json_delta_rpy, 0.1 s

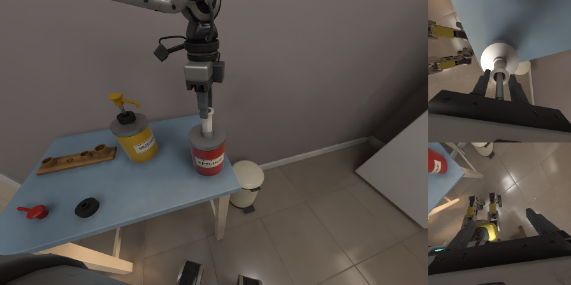R 231 -219 375, 0 0 -100, 6 -100 0, 110. L 448 108 242, 0 -2 -100, 100 0 0, 40. Base. Camera 120 17 444, 70 15 -70, 21 -98 0

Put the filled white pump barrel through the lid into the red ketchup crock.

{"left": {"position": {"x": 0.9, "y": 0.1, "z": -15.3}, "grip": 0.31}}
